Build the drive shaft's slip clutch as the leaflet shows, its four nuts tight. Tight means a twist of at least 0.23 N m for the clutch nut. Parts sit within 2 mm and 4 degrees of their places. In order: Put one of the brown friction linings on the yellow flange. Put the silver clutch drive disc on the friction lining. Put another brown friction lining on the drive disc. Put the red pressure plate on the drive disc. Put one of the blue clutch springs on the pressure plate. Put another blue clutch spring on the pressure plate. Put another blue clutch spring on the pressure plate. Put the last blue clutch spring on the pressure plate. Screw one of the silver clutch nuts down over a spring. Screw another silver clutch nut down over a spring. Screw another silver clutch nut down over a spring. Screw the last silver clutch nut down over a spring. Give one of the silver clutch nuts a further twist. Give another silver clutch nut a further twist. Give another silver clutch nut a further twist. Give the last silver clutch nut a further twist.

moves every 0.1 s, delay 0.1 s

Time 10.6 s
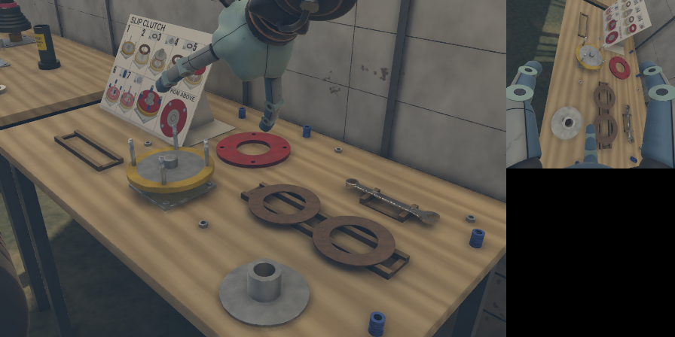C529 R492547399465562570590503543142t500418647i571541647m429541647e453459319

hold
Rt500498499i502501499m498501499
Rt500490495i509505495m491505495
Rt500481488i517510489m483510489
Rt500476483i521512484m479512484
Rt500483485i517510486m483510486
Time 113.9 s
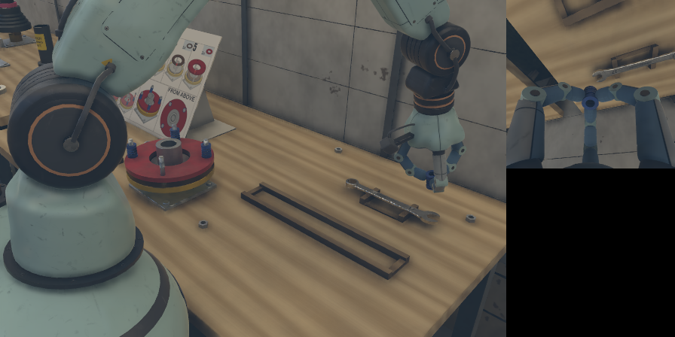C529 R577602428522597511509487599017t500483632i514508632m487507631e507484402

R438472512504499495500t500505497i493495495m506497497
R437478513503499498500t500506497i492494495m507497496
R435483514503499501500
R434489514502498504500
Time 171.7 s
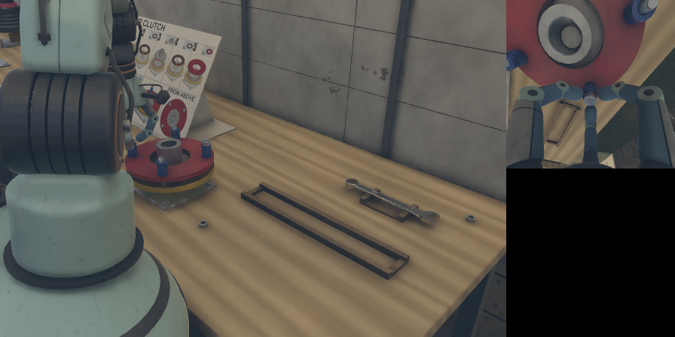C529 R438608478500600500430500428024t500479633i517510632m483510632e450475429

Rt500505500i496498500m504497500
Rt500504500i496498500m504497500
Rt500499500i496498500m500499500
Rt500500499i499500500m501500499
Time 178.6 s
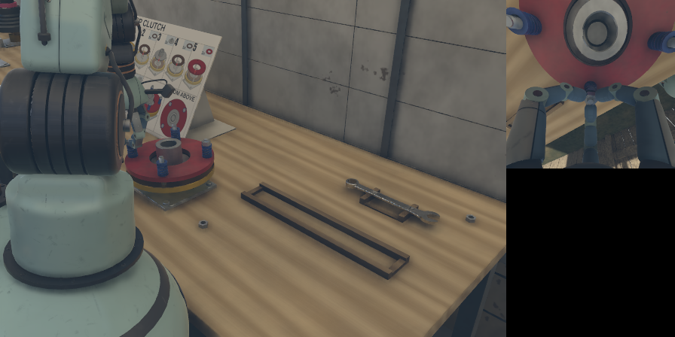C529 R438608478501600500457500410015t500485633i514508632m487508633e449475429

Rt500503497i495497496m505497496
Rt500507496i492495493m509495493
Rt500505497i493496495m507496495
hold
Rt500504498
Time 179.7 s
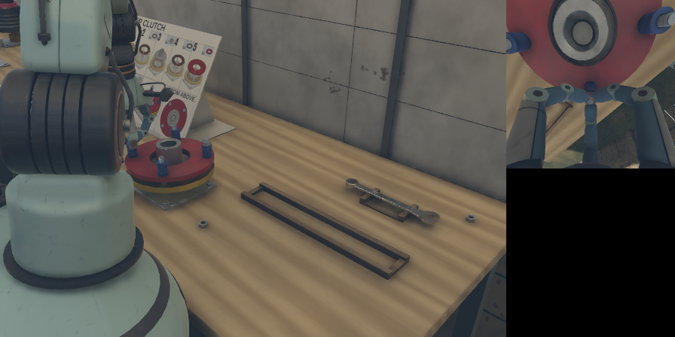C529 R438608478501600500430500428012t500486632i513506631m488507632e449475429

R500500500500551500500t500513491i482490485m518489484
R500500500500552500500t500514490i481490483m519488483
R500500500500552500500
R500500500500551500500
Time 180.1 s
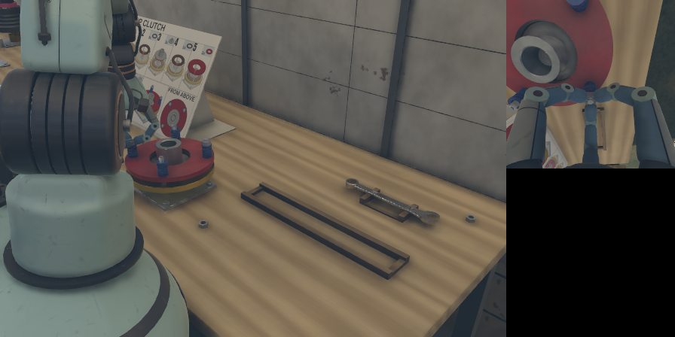C529 R438608478501600500400501498012t500486632i512506631m488507632e449475429

R500500500500552500500
R500499500500551500500
R500499500500551500500
R500500500500552500500
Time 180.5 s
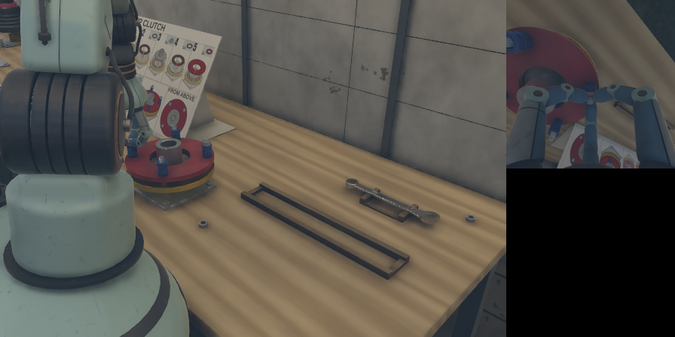C529 R438608478500600499427501568012t500486632i512506631m488507632e449475429

R500499500501552500500
R500499500501552499500
R500499500500552500500
R499499500500550500500
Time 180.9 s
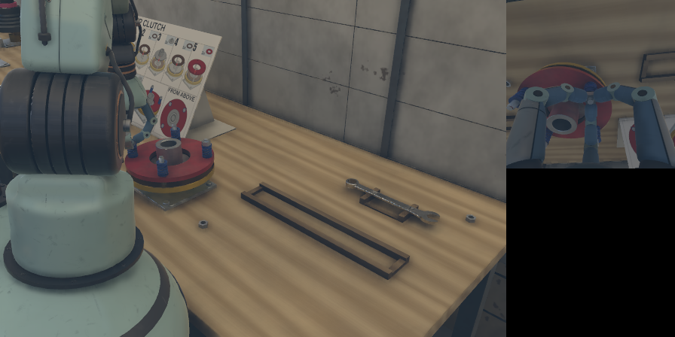C529 R438608478501600500497500600012t500486632i513506632m489507632e449475429

R499499500500539500500
R499500500500527500500
R499500500500516500500
R499499500500510500500
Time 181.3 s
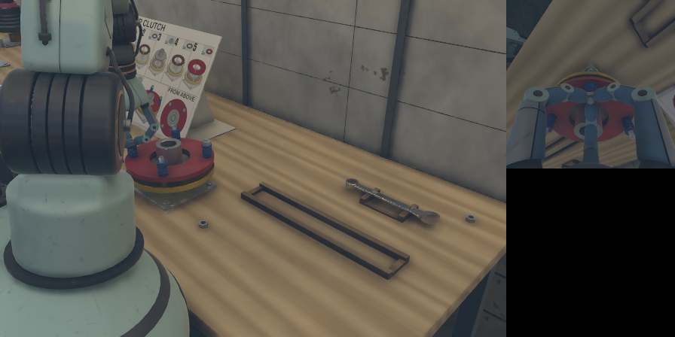C529 R438608478500600499552500585012t500486632i513506632m489508632e449475429

R499500500500508500500i479491483m517486482
R499500500500507500500
R499500500500507500500
R499500500500507500500
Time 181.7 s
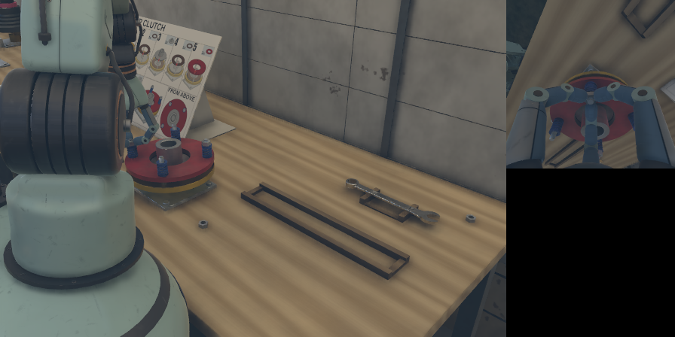C529 R438608478500600499563500578012t500486632i513506632m489508632e449475429

hold
R499500500500502500500
hold
hold
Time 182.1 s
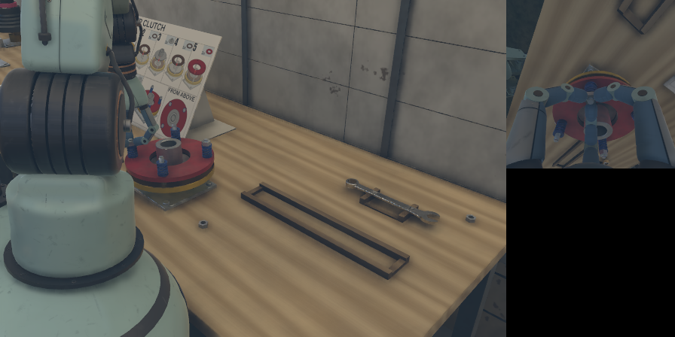C529 R438608478500600499567500574012t500486632i513506632m489508632e450475429

R500500500
hold
hold
R500500500500500500500
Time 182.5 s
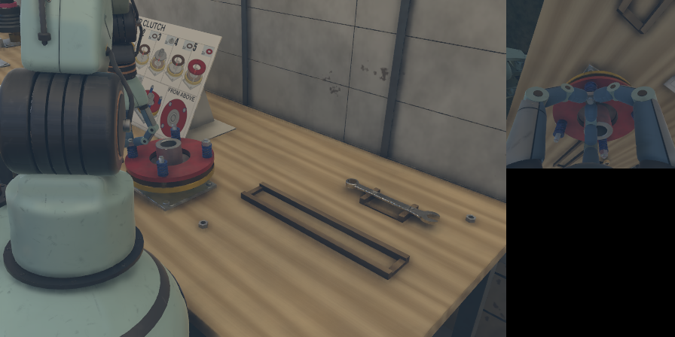C529 R438608478500600499568500574012t500486632i513506632m489507632e450475429

Rt500509494i487495490m511491490
Rt500502499i497499499m502498499
Rt500498500i501501500m499501500
Rt500496500i503502500m497502500
Rt500494500i505503500m494503500
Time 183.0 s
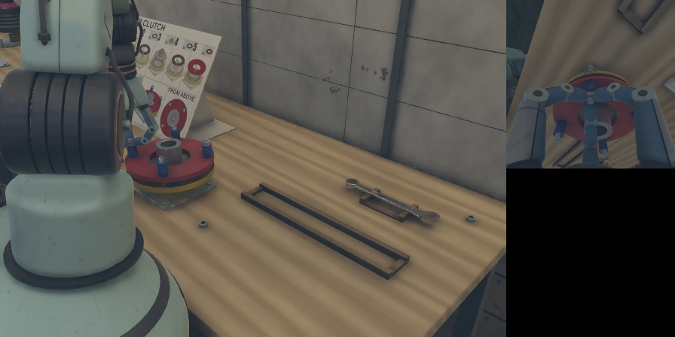C529 R438608478500600499567500574014t500485632i513507632m488508632e450475429

Rt500494500i506504500m493503500
Rt500497500i503503500m496502500
hold
R500497500t500496500i504503500m496502500
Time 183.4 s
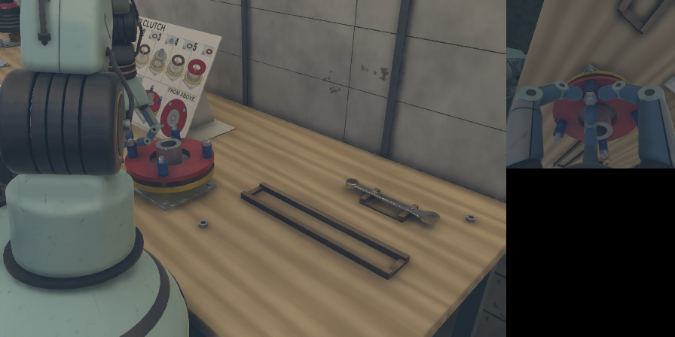C529 R438608478500600499568500574027t500479632i519510632m482511632e450475429

R503488499501499499500
R511481498502497499500t500496501i503502501
R527481494504492498500
R544484491506487497500
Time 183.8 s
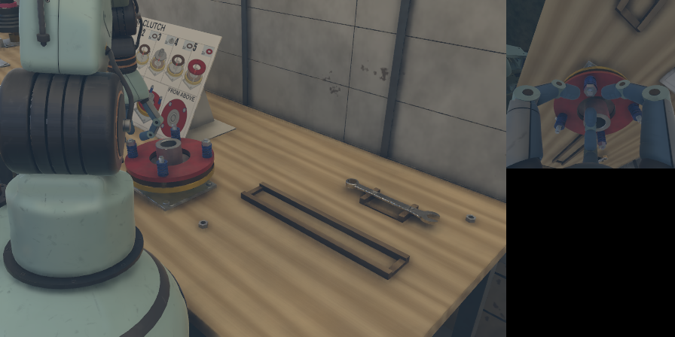C529 R440604478501600501566499575034t500475632i522513632m478512632e451473425

R555488490508484496500
R561492489508483494500
R564494487507482493500
R564495488506482492500
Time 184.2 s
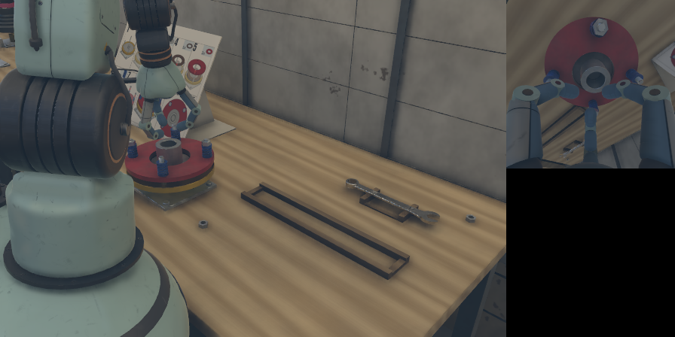C529 R463598473505599512547487587036t500474633i522513633m478513632e459467413

R564496488505482491500
R565497488504482490500
R564497488502483489500
R565497488500483489500
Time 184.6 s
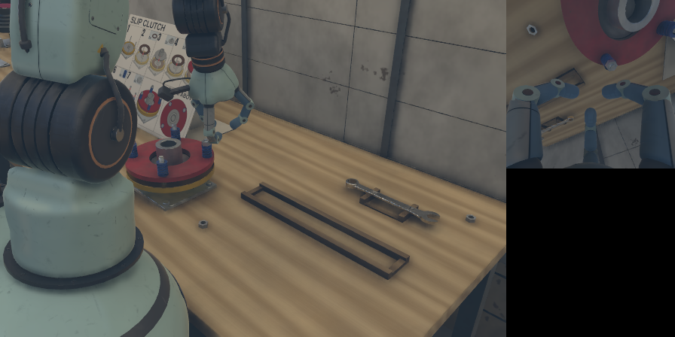C529 R490597467512597523520475595036t500474633i522513633m478513632e466465406

R565498489499483489500
R566499488498483488500
R566500488496483488500
R565502488495483489500
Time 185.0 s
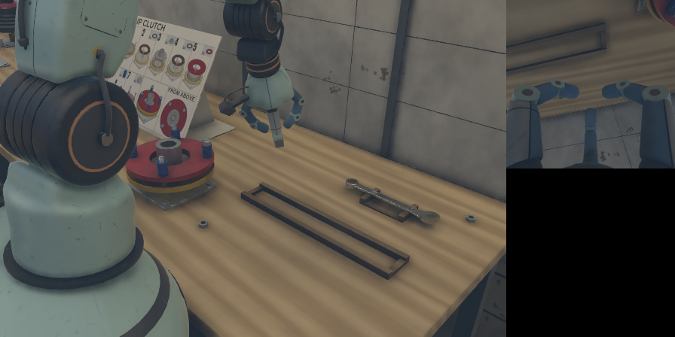C529 R518596461521594526490476597036t500474633i522513633m478513632e473467404

R566504488494483490500
R566506488493484491500
R565509488492484494500
R565512488491483496500
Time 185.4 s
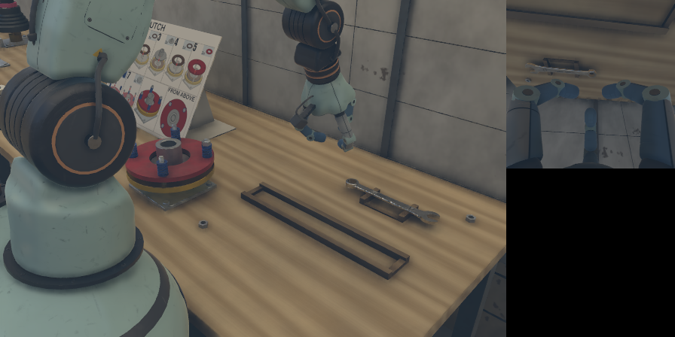C529 R545597455527593524464487592036t500474633i522513633m478513632e485472406

R565516489491483498500
R563519490490484501500
R562522490489484504500
R561524491489483506500
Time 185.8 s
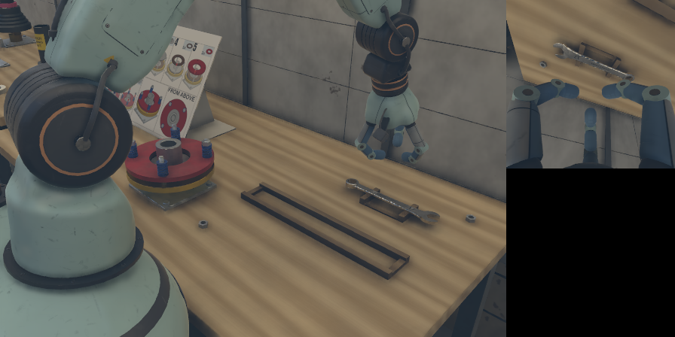C529 R573603449523596517441500581036t500474633i522513633m478513632e503484409

R561526491489483508500
R556527491490485508500
R548527493492487507500
R538525495495489506500
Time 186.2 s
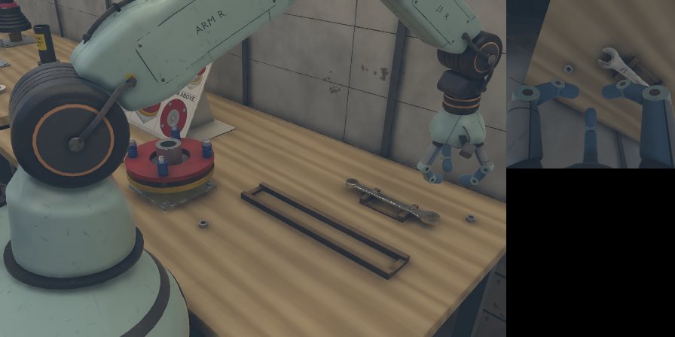C529 R598614444507600505423502563036t500474633i522513633m478513632e523510412

R523522497497494503500
R511517499499497501500
R504508500
R501502500500500499500
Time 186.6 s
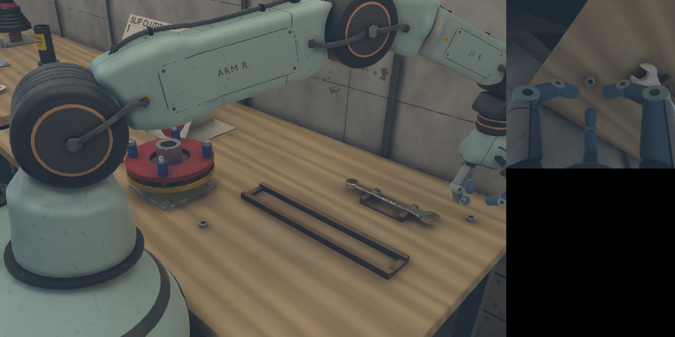C529 R609624441499600500416500554036t500474633i522513633m478513632e532534412

hold
hold
hold
hold
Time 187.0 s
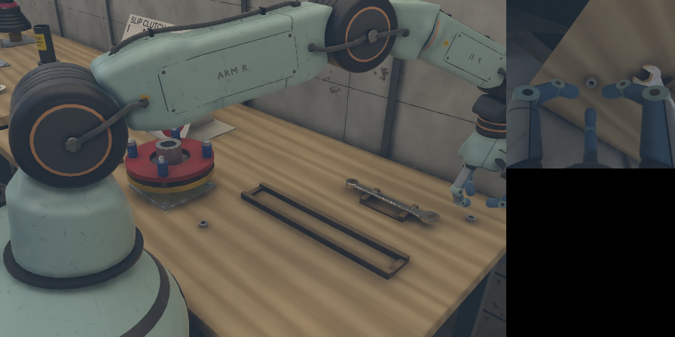C529 R609624441500600500416500554036t500474633i522513633m478513632e532535412

R501500501
hold
hold
hold
R500507499t500502499i499499499m501500500
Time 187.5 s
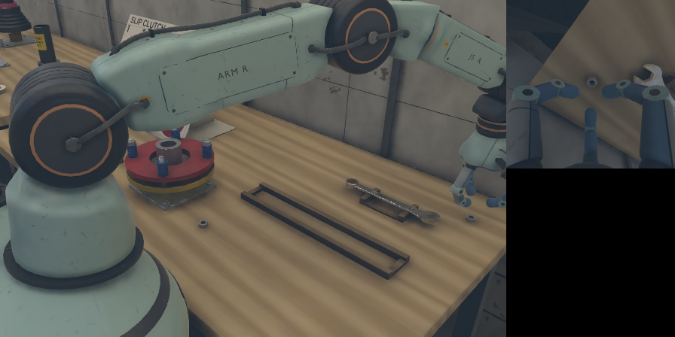C529 R610624442500600500416500554036t500474633i522513633m478513632e532535412

R499515498t500504499i496497498m504498499
R499520497t500503500i498498500m502499500
R499520497500501501500t500502499i497498499m503498499
R499516498t500499500i500501500m500500501
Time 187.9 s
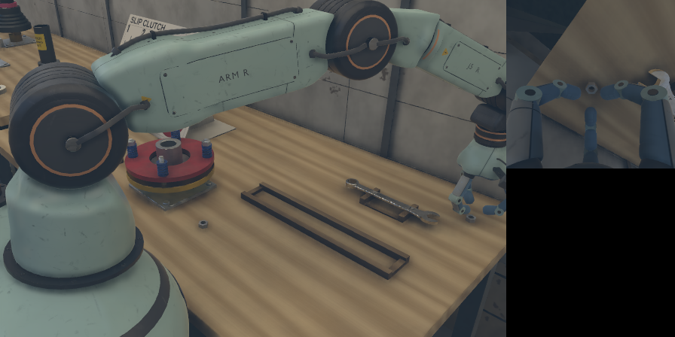C529 R609630441500600500416500554030t500477632i520511632m480512632e533538412

R500511499500500500500t500501499i497499499m503498499
R500505500t500500501i501501501m500500501
Ri501500501
hold
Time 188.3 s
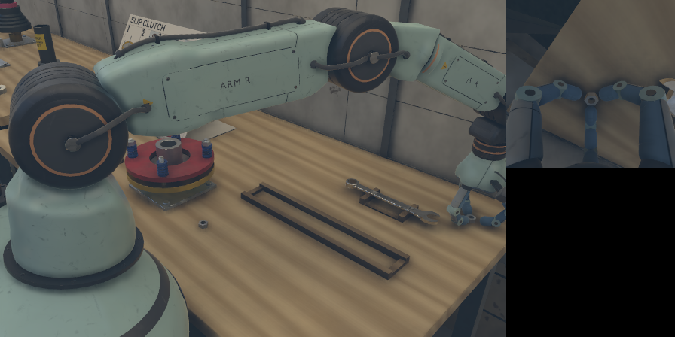C529 R609635440500600500416500555027t500477632i518511632m482511632e534541412

Rt500505500i496498500m504498500
hold
Ri496498500
Rt500503500i496498500m504498500
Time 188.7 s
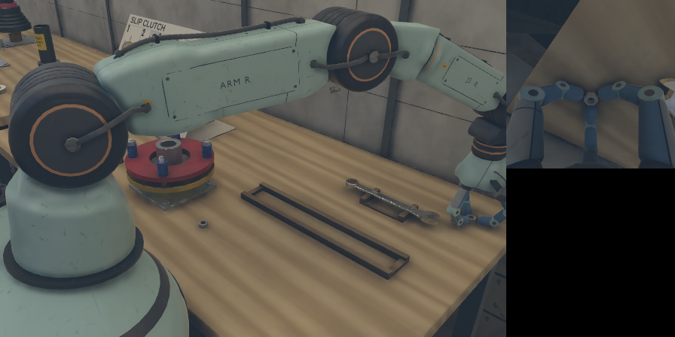C529 R609635440500600500416500555022t500481632i517510632m484509632e534541412

Rt500503500i496498500m504498500
Rt500503500i496498500m504498500
Rt500504500i499499500m501499500
Rt500500499i498499499m502499499
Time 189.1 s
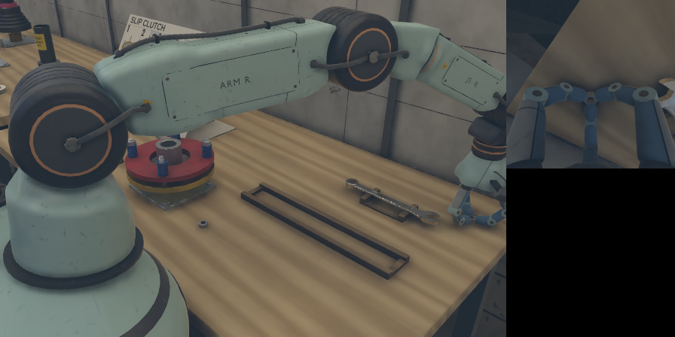C529 R609635440500600500416500555015t500484633i513508633m487508633e534541412

Rt500502497i495497496m505497496
Rt500505496i491495494m508495494
Rm508495494
hold
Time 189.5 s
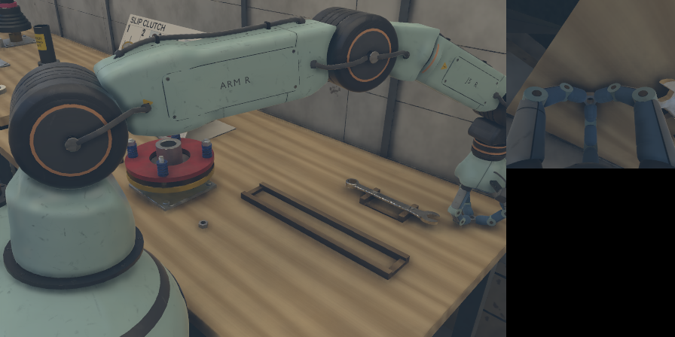C529 R609635440500600500416500555012t500485631i512507631m488507631e534541412

Ri493496495
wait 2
R499490501
R496478502501498499500
R485467506503494496500
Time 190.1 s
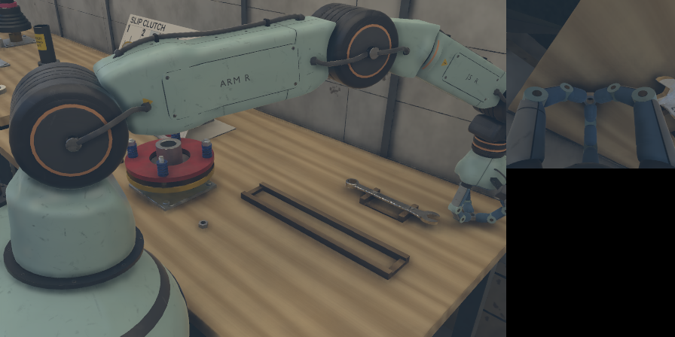C529 R609632441500600500416500554012t500485631i512507631m488507631e533540412

R471461509504490493500
R458458513505486490500
R450458515506483488500
R447460515506481488500
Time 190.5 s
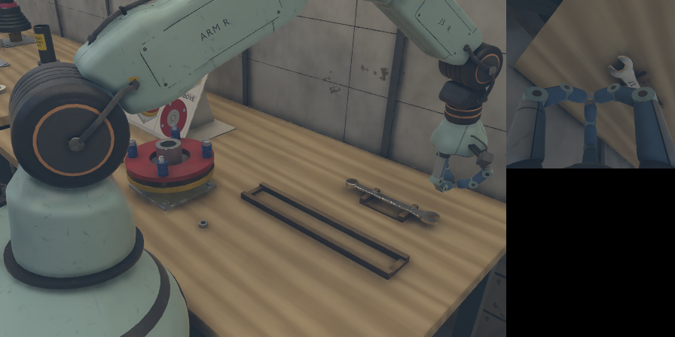C529 R596615446513599508408509539012t500485631i512507631m488506631e523510412

R446462515505481488500
R444467517504481489500
R442471518502480490500
R441476518500480492500
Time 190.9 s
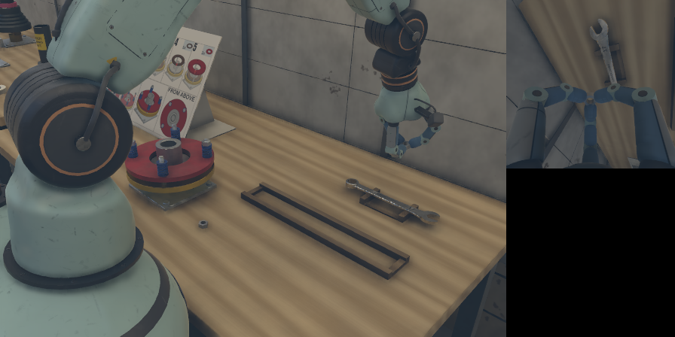C529 R572599455527594520404525513012t500485631i512507631m488506631e502484410

R438480520499479493500
R438486521498478495500
R437491521497478496500
R438496521497478498500
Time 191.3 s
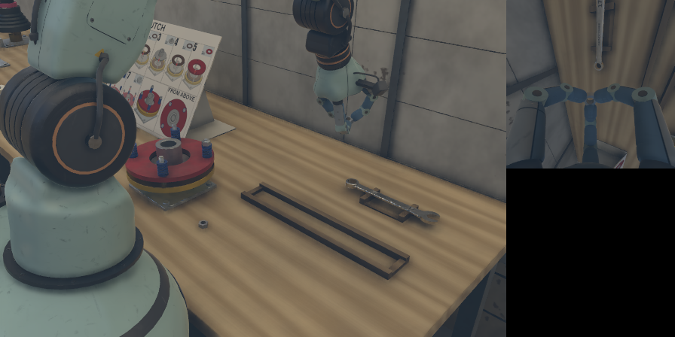C529 R546591464530591527408536481012t500485631i512507631m488506631e484472407

R437498522496477499500
R436500522494477500500
R435502523493477500500
R437503523493478500500
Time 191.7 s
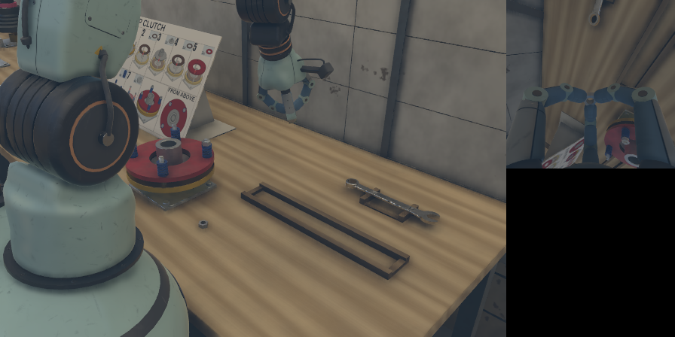C529 R518590475522593530422535449012t500485631i512507631m488506631e473467407

R436504522492478501500
R437504522490478502500
R437505523487477502500
R437507524486477503500
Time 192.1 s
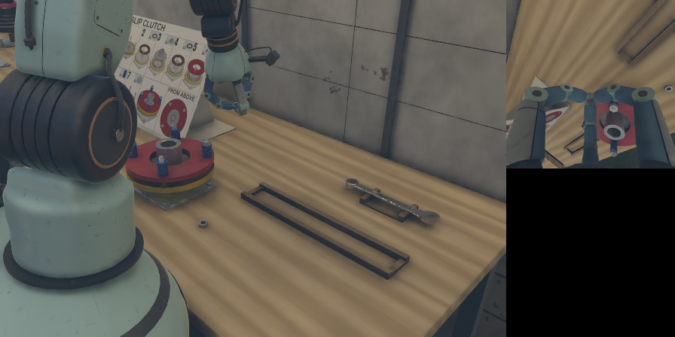C529 R491591485513597523443526422012t500485631i512507631m488506631e467468412

R438509524485477504500
R442511521486479505500
R450514518488482505500
R467516513492488504500
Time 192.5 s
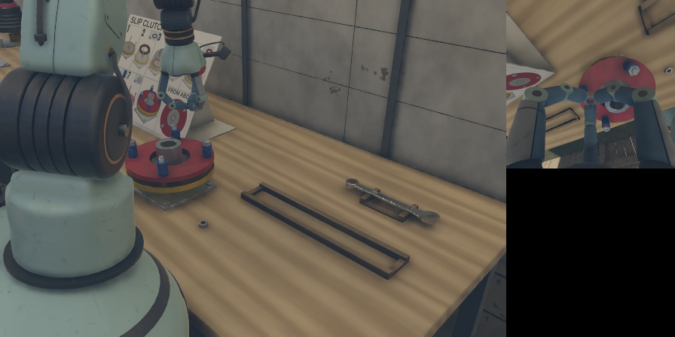C529 R465595494503600505471506404012t500485631i512507631m488506631e461474425

R484516507496494502500
R494510502
R498504501500500501500
R500501500500500501500
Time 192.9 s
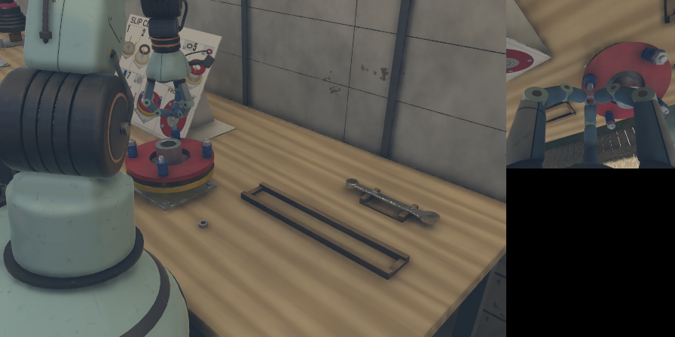C529 R458600497501600499480500402012t500485631i512507631m488506631e458479433

hold
hold
R500507500
R500514500
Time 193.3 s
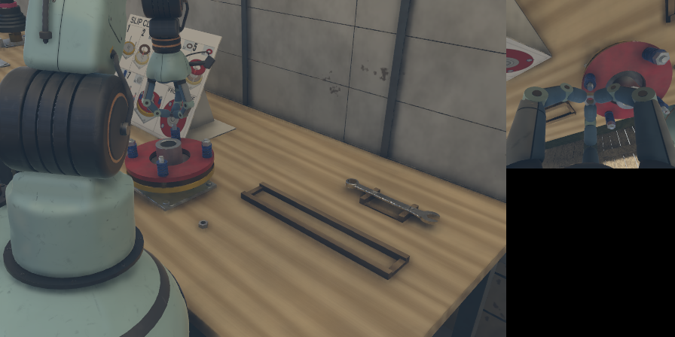C529 R458601497500600499480499402012t500485631i512507631m488506631e458479433

R500514500
R500511500
R500509500
R500507500
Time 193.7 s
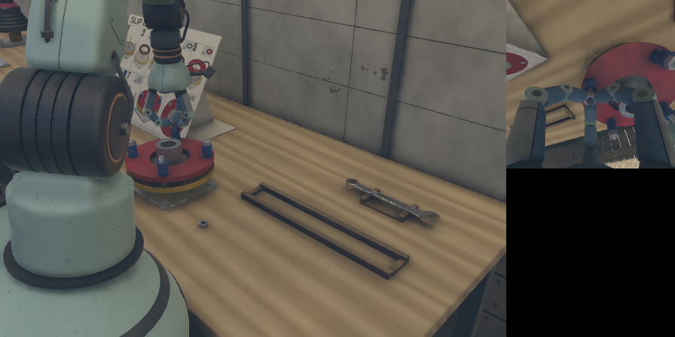C529 R458607497500600499480499402012t500485631i512507631m488506631e458482436

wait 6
R499501500
hold
hold
R500501500500525500500t500506497i492494495m509496495
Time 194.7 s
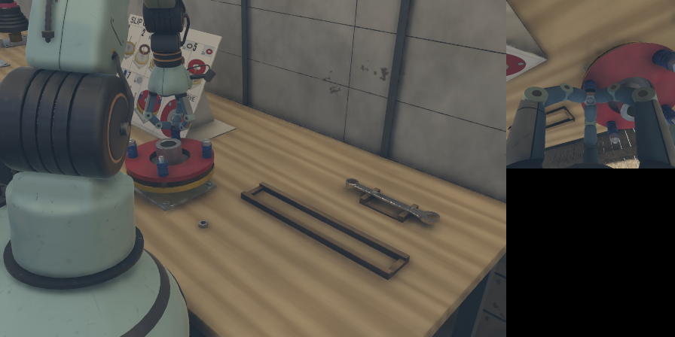C529 R458608497500600499480499402012t500485631i512507631m489506631e458483437

R500501500500550499500i491494494
R500501500500558499500t500506496
R500501500500560500500i491495494
R500501499500560500500
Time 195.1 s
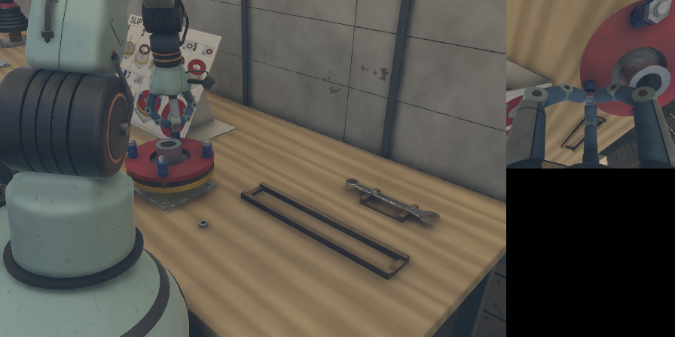C529 R458608497501600500422500438012t500485631i512506631m489507631e458483437

R500501499500560500500
R500501499500560500500
R500501499500559500500
R500501499500559500500
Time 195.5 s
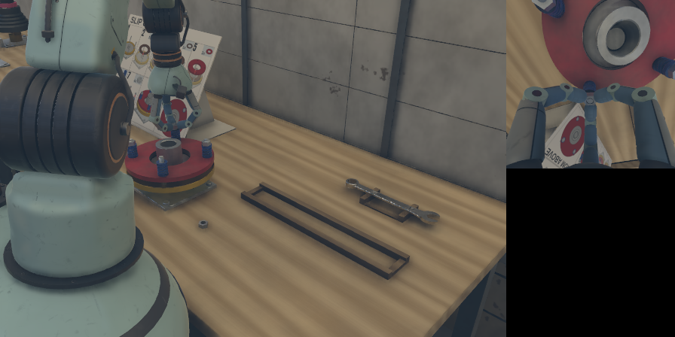C529 R458608497500600500403500523012t500485631i512507631m488507632e458482437

R500501499500560500500
R500501498500560500500
R499501498500560500500
R499501498500559500500
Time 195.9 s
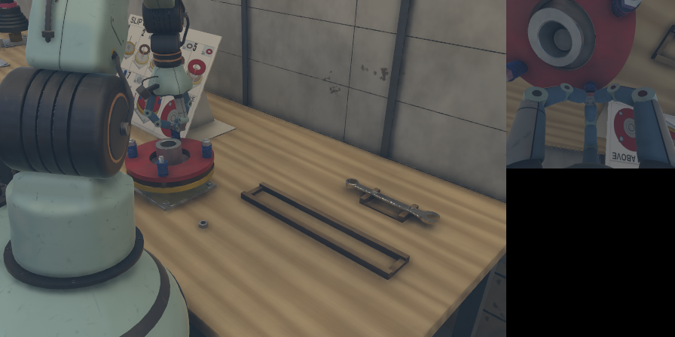C529 R458608497501600500458500591012t500485631i512507631m488507632e458482437

R499501499500559500500t500506497m509495493
R499501499500559501500
R499501499500560501500
R499500499500559500500
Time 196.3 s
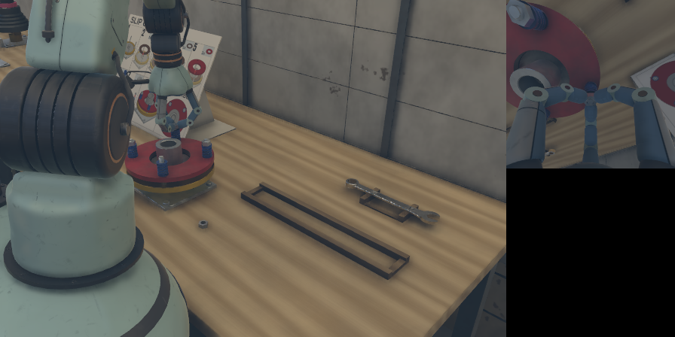C529 R458608497500600500544500590012t500486631i512507631m488507631e458483437

R499500499500560500500
R499501499500560500500
R499501499500558500500
R499500499500558500500
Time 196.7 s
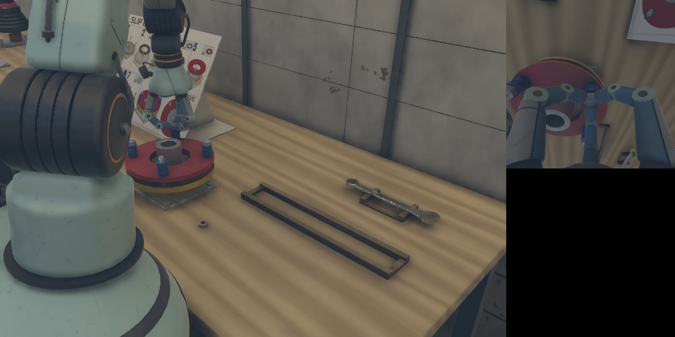C529 R458608497500600500598500522012t500486631i512507631m489508631e458483437

R499500499500560500500
R499500499500560500500
R499500500500560500500
R499500500500560500500
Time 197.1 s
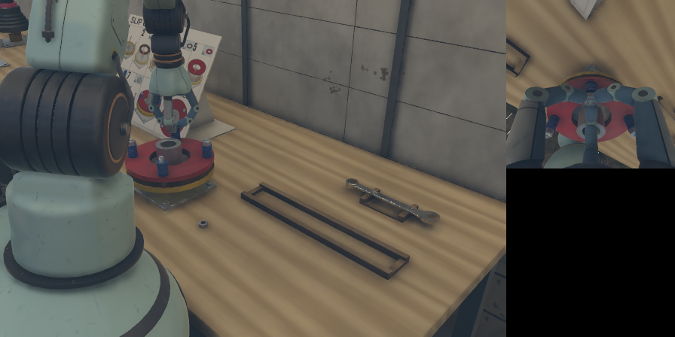C529 R458608497500600500578500438012t500486631i512507631m489508631e458483437

R499500499500556500500t500504498i493496496m506495496
R499500499499534500500t500501500i497499499m502498499
R499500500499512500500t500499500i501501500m499501500
Rt500497500i502502500m497502500
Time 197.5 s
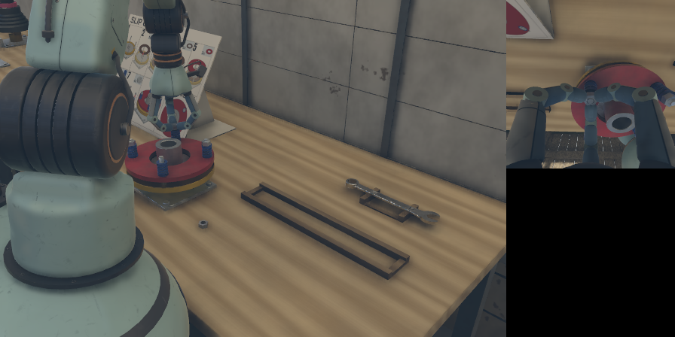C529 R458608497500600500525500403013t500485632i513507632m489507632e458483437

Rt500497500i503502500m497502500
Rt500497500
Rt500499500
Rt500499500m498501500
R500500500500496500500m498501500
